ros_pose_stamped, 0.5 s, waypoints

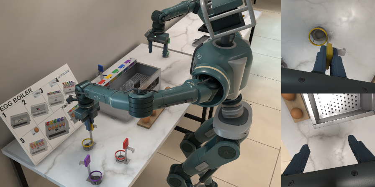R 400 -179 220, 0 1 -100, 99 -15 0, 80. L 512 402 106, -1 0 -100, -21 -98 0, 10. Base. Camera -84 1220 1005, 31 -75 -59, -92 -38 -1
right_pose: {position: {x: 0.4001, y: -0.1794, z: 0.2196}, orientation: {x: -0.758, y: -0.652, z: -0.002, w: 0.005}}
right_gripper: {position: 0.0796}
left_pose: {position: {x: 0.5116, y: 0.4016, z: 0.1062}, orientation: {x: -0.994, y: 0.105, z: 0.003, w: 0.002}}
left_gripper: {position: 0.0095}
base: {forward: 0.0000, left: 0.0000, turn_left: 0.000}

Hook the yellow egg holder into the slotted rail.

right_pose: {position: {x: 0.4001, y: -0.1796, z: 0.2194}, orientation: {x: -0.758, y: -0.652, z: -0.002, w: 0.005}}
left_pose: {position: {x: 0.5133, y: 0.3673, z: 0.1970}, orientation: {x: -1.000, y: 0.021, z: 0.002, w: 0.002}}
left_gripper: {position: 0.0000}
base: {forward: 0.0001, left: 0.0000, turn_left: 0.000}
